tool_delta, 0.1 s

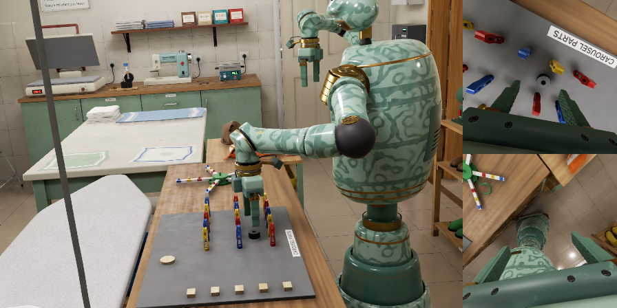R 270 270 1903, 0 100 0, 48 0 88, 110. L 19 532 1293, 0 100 0, 21 0 -98, 69. Base. Camera 598, -2 27 96, 100 7 0

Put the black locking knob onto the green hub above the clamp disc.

R500500500 L500506513499500498500
